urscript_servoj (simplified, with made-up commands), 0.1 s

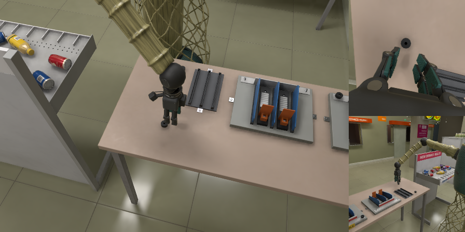R joints 113 50 29 87 -68 -49 -21, 762 -504 71, 0 0 -100, -67 74 0, 45. Torso joints 805. Base. Camera 1289 -842 990, -47 31 -83, 54 84 1
servoj([1.9653, 0.8699, 0.5037, 1.5245, -1.1896, -0.8594, -0.3698])
rq_move(153)
set_torso([0.805])
set_base([0.000, 0.000, 0.0000])

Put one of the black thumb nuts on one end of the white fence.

servoj([1.9693, 0.9078, 0.4902, 1.5270, -1.2066, -0.8585, -0.3946])
set_base([0.000, 0.000, -0.0004])
